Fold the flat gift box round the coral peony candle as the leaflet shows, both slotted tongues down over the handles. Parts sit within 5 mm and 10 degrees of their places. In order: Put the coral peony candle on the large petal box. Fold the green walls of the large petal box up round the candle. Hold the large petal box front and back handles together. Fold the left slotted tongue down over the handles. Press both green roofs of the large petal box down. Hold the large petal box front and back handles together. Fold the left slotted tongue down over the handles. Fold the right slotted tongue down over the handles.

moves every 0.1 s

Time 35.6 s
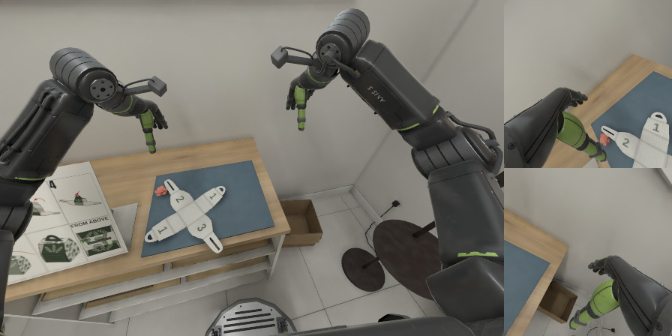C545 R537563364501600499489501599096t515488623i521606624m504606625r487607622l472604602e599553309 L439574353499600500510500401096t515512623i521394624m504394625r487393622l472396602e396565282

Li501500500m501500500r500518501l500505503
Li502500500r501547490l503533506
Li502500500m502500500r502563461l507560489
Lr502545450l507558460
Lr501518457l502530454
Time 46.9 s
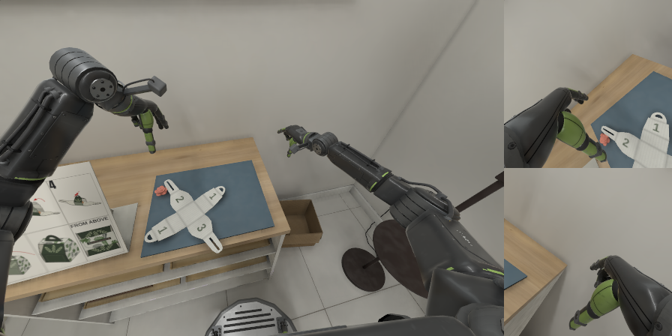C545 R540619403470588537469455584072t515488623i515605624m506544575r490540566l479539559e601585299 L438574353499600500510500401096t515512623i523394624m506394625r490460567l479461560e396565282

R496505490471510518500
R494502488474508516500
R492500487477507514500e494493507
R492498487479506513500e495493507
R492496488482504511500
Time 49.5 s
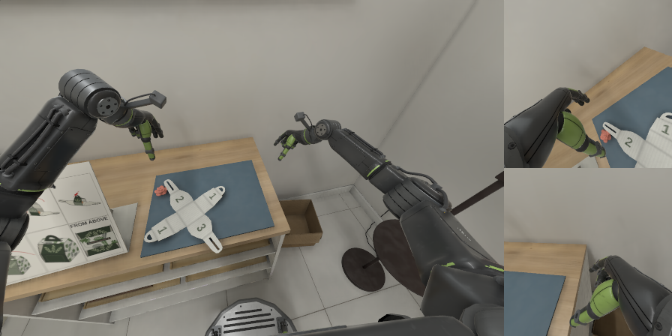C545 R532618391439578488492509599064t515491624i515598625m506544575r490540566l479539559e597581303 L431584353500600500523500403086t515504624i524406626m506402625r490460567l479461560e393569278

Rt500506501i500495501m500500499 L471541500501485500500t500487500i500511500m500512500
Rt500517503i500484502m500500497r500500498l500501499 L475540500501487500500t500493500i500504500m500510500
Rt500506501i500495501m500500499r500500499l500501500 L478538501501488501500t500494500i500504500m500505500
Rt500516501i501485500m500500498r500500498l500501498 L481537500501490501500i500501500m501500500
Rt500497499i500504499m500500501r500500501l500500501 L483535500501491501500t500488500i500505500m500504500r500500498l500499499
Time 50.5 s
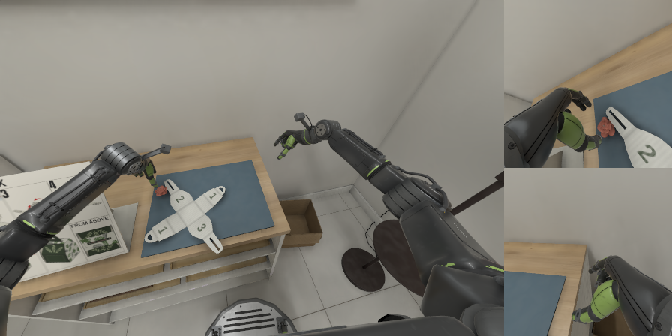C545 R532618391439578488492509599057t515498624i515596626m506544574r490540566l479539560e597582303 L414624354499600502551502414061t515491625i524415625m506414625r490460566l479461560e390584265

L500526499
L501515499
L500504499
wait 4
L501498499
L501497498
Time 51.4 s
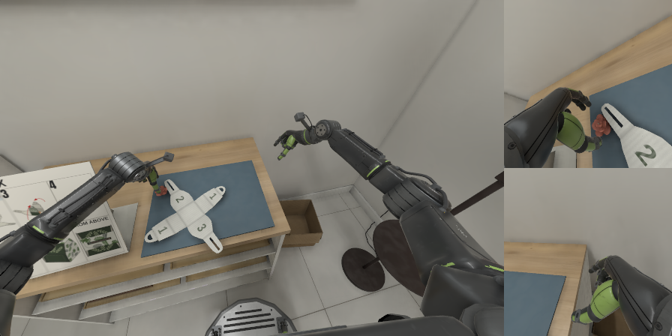C545 R532618391439578488492509599058t515497624i515596626m506544574r490540566l479539560e597582303 L414630354499600502551502414063t515492624i524415625m506414625r490460566l479461560e391587264

hold
hold
hold
L503508499500502501500
L505517498500505501500
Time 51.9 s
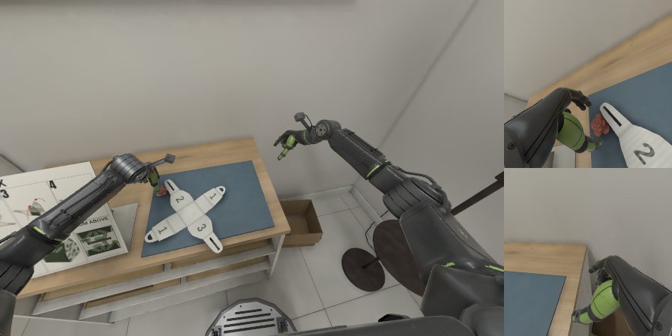C545 R532618391439578488492509599058t515497624i515596626m506544574r490540566l479539560e597582303 L415632354499600502549503413063t515492624i524415625m506414625r490460566l479461560e391587264

L504520498500504500500
L501517499
L500513499
L500509499
L500504499
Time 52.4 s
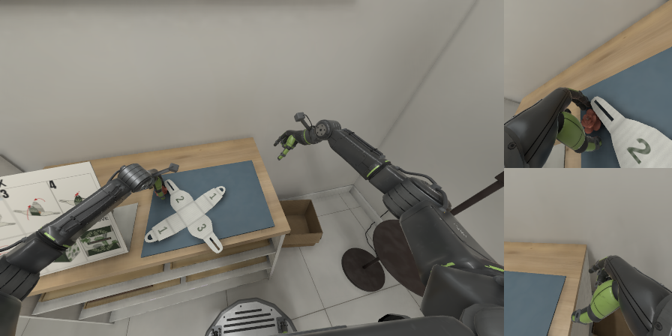C545 R532618391439578488492509599058t515497624i515596626m506544574r490540566l479539560e597582303 L416640354499600502547502412063t515492624i524415625m506414625r490460566l479461560e392590262

hold
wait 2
L500500499
L500502499
L501503499
L501503499
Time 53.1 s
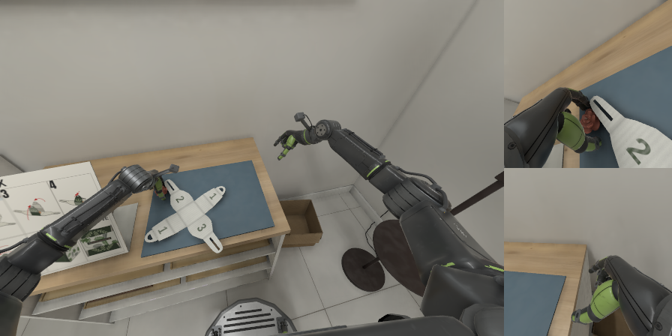C545 R532618391439578488492509599058t515497624i515596626m506544574r490540566l479539560e597582303 L416641354499600503547503412063t515492624i524415625m506414625r490460566l479461560e392591262

L500499499
hold
L500499499
hold
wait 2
L500498499500499500500t500489500i500511500m500511500
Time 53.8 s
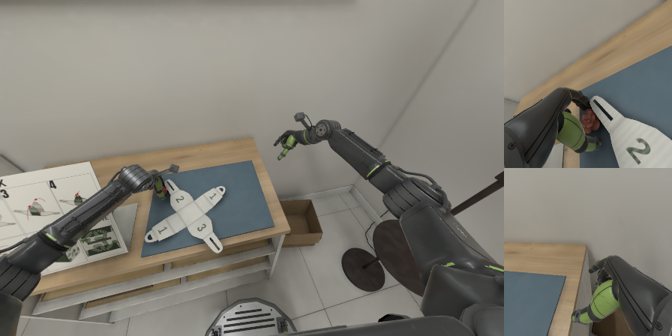C545 R532618391439578488492509599058t515497624i515596626m506544574r490540566l479539560e597582303 L416641354499600502547502412063t515492624i524415625m506414625r490460566l479461560e392591262

L499498500t500488500i500512500m500512500
L499498501500499500500t500489500i500512500m500512500
L500499500t500499500i500501500m500501500l500500499
Lt500498499m500499499r500500498l500500498
Lt501495499i499503499m500501499r500500497l500500497
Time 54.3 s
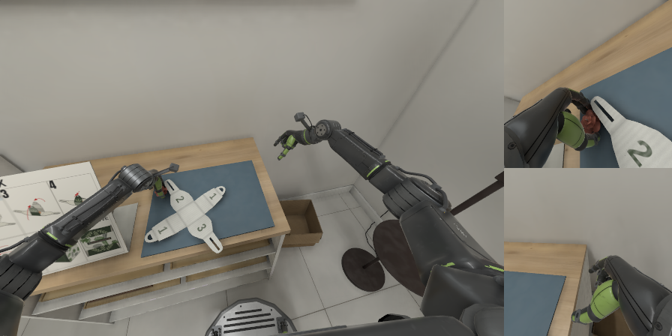C545 R532618391439578488492509599058t515497624i515596626m506544574r490540566l479539560e597582303 L415641354499600502548502412045t515484624i524423626m506425625r491460565l479461559e392591263

L500500499
Lr500500497l500500498
L500499499t500496500l500499498
Lr499499498
L500499498
L497497496
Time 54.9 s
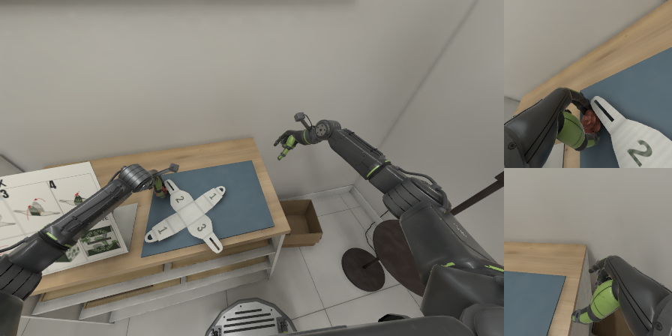C545 R532618391439578488492509599058t515497624i515596626m506544574r490540566l479539560e597582303 L415641354499600502548502412044t515484624i524424625m506426625r490459561l478459555e392591263

L495494493
L499487490
L506482487
L517484486500503500500
L527488486500506500500
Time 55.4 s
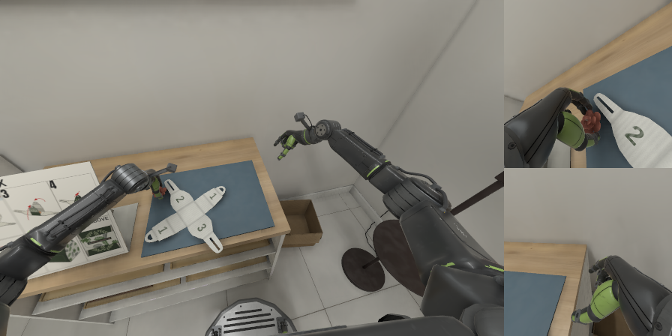C545 R532618391439578488492509599058t515497624i515596626m506544574r490540566l479539560e597582303 L419634348499600502545502411044t515484624i524424625m506426625r490459561l478459555e389589260

L535492485500509500500
L539495483500510500500
L539499480499509501500
L537503477499508500500
L535506475500508500500e504507499
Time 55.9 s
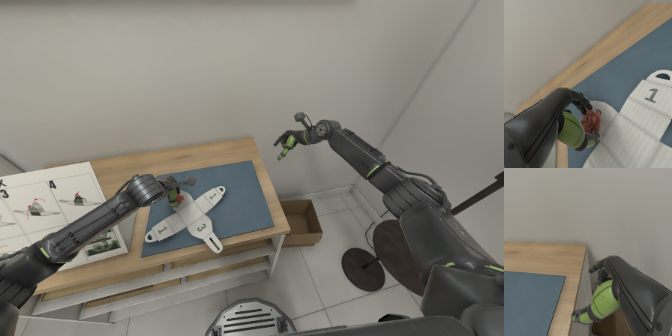C545 R532618391439578488492509599058t515497624i515596626m506544574r490540566l479539560e597582303 L439634338499600502530502405044t515484624i524424625m506426625r490459561l478459555e391592260

L534509475500507500500e505507500
L527509480500505500500
L518509486500504500500
L509509492
L503508497
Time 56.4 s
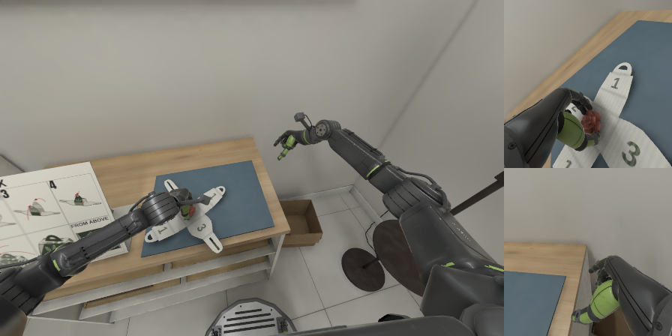C545 R532618391439578488492509599058t515497624i515596626m506544574r490540566l479539560e597582303 L449639330499600502523503403044t515484624i524424625m506426625r490459561l478459555e393596259

hold
hold
L499499499
hold
L500499499
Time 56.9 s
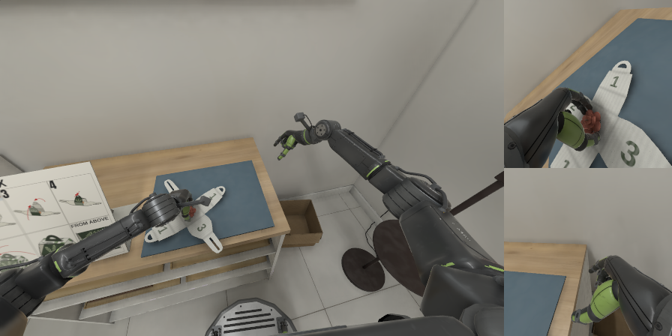C545 R532618391439578488492509599058t515497624i515596626m506544574r490540566l479539560e597582303 L449640330499600502523502403044t515484624i524424625m506426625r490459561l478459555e394596258

L501499499
L502500500
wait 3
Lt500498500i500501500
Lt501500500i500501500m500501500
Lt500502500i500498500m500498500
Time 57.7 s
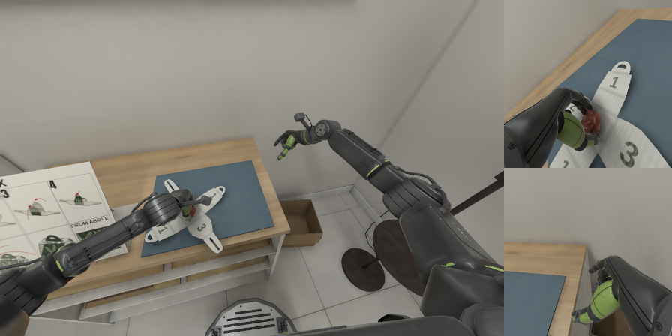C545 R532618391439578488492509599058t515497624i515596626m506544574r490540566l479539560e597582303 L450640331499600502523502403044t515484624i524424625m506426625r490459561l478459555e394597259

Lt500504500i500496500m500495500
Lt500506500i500494500m500492500r500500501l500500501
Lr500500502l500501502
Lt501505500r500501503l501501503
Lt501504500r500501503l501501503
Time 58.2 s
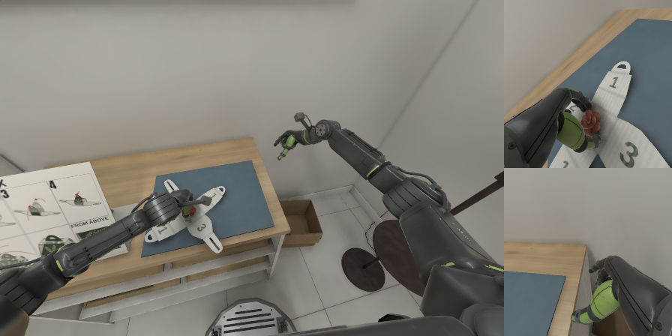C545 R532618391439578488492509599058t515497624i515596626m506544574r490540566l479539560e597582303 L450640331499600502523502403056t515489624i524418625m506418625r490459563l478460557e394597259

Lr500500502
Lr500500502
L500494499
L500485499t500501500
L500478499t500498500
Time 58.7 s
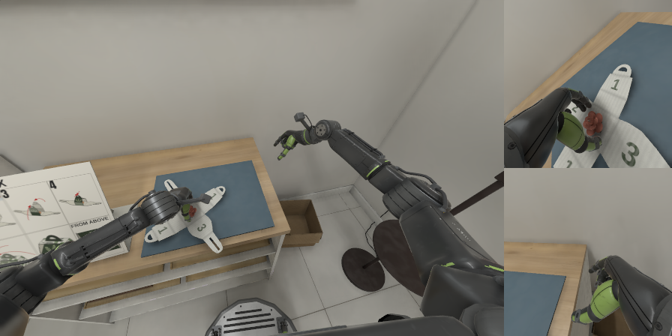C545 R532618391439578488492509599058t515497624i515596626m506544574r490540566l479539560e597582303 L450636331499600502523502403059t515491624i524418625m506418625r490460566l479461559e394596259

L500476499
L500480499
hold
Lt500499500
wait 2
Lt499501500i500497500
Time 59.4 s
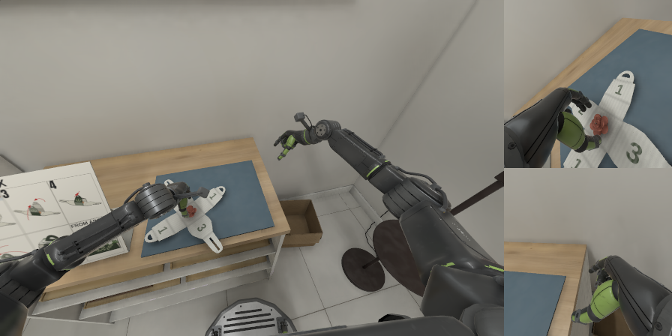C545 R532618391439578488492509599058t515497624i515596626m506544574r490540566l479539560e597582303 L450630330499600502523502403056t515489624i524418625m506418625r490460566l479461559e393594261

Lt499512500i500485498m500491500r500501505l500501502
Lt499528496i499472493m499478497r499491529l501502514
Lt500539487i498463486m498461488r496455548l497481540
Lt499533484i497467484m498463485r496421536l492438539
Lt499521486i498480488m499477489r499419508l488416510
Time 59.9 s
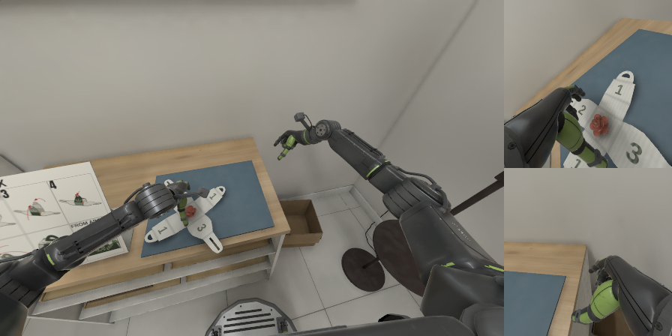C545 R532618391439578488492509599058t515497624i515596626m506544574r490540566l479539560e597582303 L450630330499600502523502403096t515527615i522379613m505381616r488420615l476443601e393594261

Lt500509492m499488493r500450490l493436488
Lt501504496l499473483
Lr500495496l501492491
L500502500499504501500t501492506i500511509m500506504r500509508l503503503
L501508501499510505500t500491508i500505504m500505503r500505505l501501502
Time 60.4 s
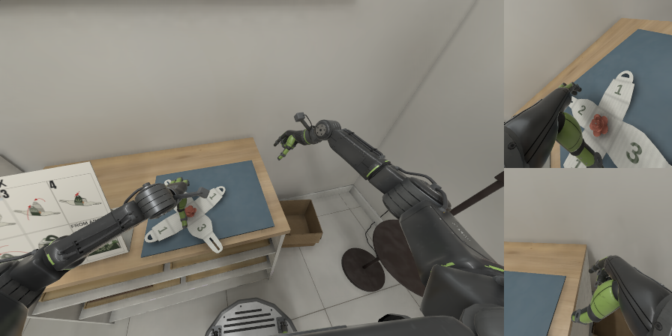C545 R532618391439578488492509599058t515497624i515596626m506544574r490540566l479539560e597582303 L450631331499600502521502402096t515535608i521372609m504371610r487372606l470378587e393594261

L501513501499514507500t500497502i500501500m500502501r500505504l501503503
L501514501499514506500t500501499i500504503m500504503r500504503l501504503
L500513500499511505500t500499501i500503503m500504504
L500512500499507504500
L500511499500504502500t500497503i500503503m500505504
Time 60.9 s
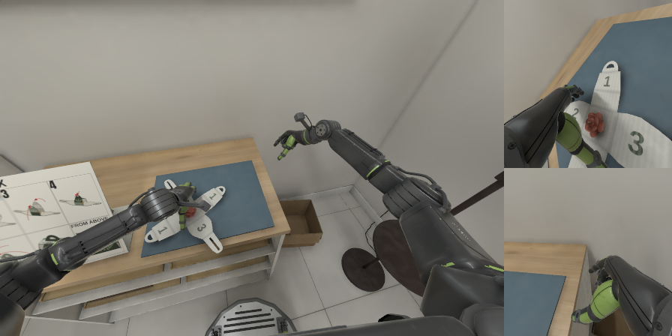C545 R532618391439578488492509599058t515497624i515596626m506544574r490540566l479539560e597582303 L450638331488599501499501400096t515529613i521379614m504378615r488380613l472387596e393594261

L501510499t500497502
L500510499t500497502
L500510499t500497501i500503501m500502500
L500507499t500499500i500501500m500499500
Li500500499m500499500
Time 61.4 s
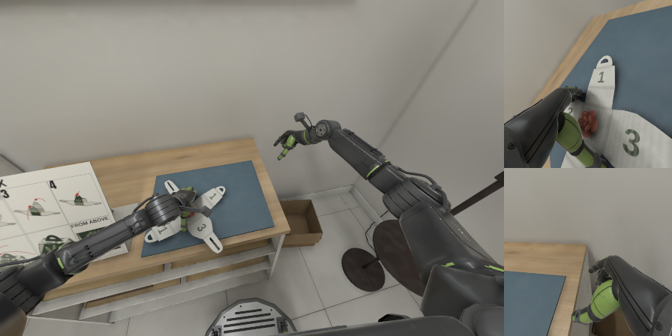C545 R532618391439578488492509599058t515497624i515596626m506544574r490540566l479539560e597582303 L450643332488599502498501400096t515525615i521382617m504382617r488380614l473387596e394596259

hold
hold
hold
L502500500500498500500
L505499501500496500500e506502508
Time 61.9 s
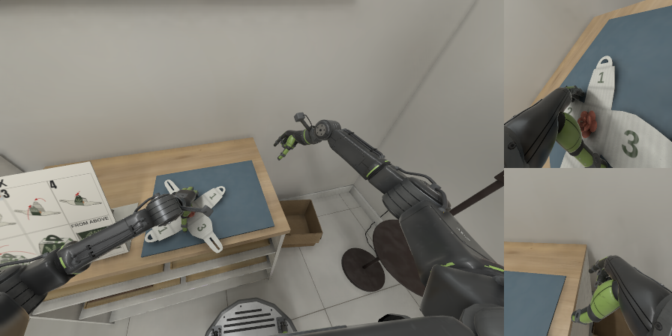C545 R532618391439578488492509599058t515497624i515596626m506544574r490540566l479539560e597582303 L451643332488599501500501400096t514525615i521382616m504380617r488380614l473387596e394596260

L511499502500493500500t502499501m501501500
L516500504500491500500
L521500506500487500500
L524500507500484500500
L528500508500482500500t503500500
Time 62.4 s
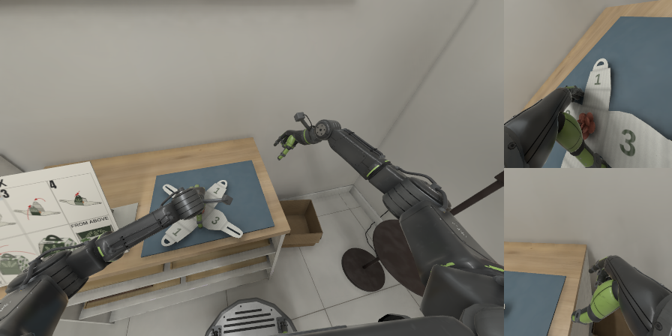C545 R532618391439578488492509599058t515497624i515596626m506544574r490540566l479539560e597582303 L460643335488599498522501403096t514525616i521382616m504381617r488380614l472387596e405602269

L530500509500481501500t503500500
L531500509500480501500t503500500
L530500508500480500500t503500500
L530500508500480500500m500501501e546503520
L530500509501481500500m500501501
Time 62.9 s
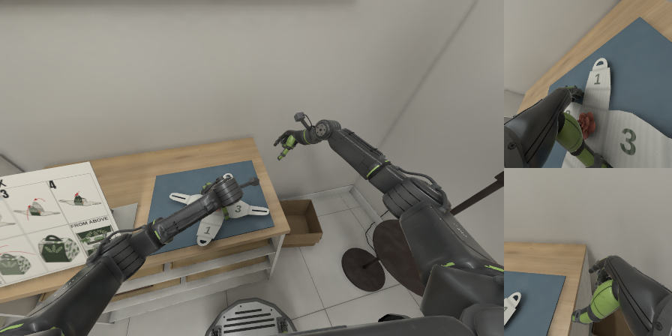C545 R532618391439578488492509599058t515497624i515596626m506544574r490540566l479539560e597582303 L476643340489599494556501417096t515525616i521382616m504380617r488380614l472387595e429607280

L530500509501481500500
L530500509500480500500
L529501508500481500500
L527501507500482500500e539483516
L522500506500485500500e529477518
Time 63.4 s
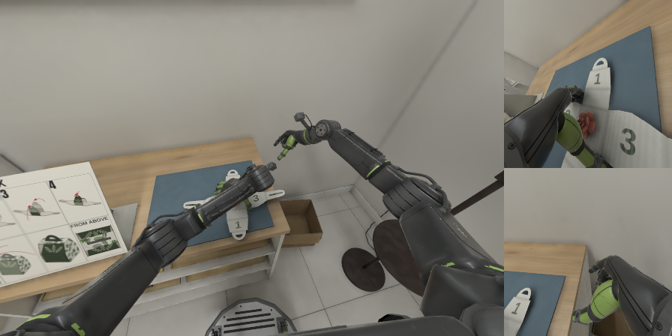C545 R532618391439578488492509599058t515497624i515596626m506544574r490540566l479539560e597582303 L492643346492599490581501441096t515525616i521382616m504380617r488380614l472386595e453603288

L517500505501488500500m501503502e524479514
L512500503501491500500e519485508
L508499501500494500500m501503501e512488507
L504493500e502484511
L501484500e493475516
